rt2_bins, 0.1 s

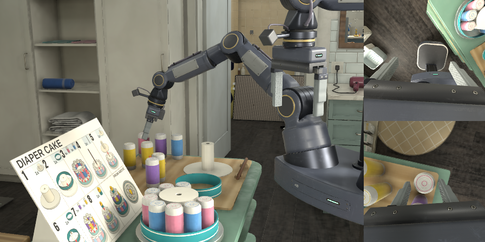R 333 -755 100, 30 -16 -94, -47 -88 0, 59. L 415 161 376, 0 0 -100, 0 -100 0, 110. Base. Camera 1102 884 576, -48 -85 -23, -87 50 -2

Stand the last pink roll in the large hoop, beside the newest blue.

0 128 128 128 128 128 128 118 128 128 128 128 128 128 0 128 128 128
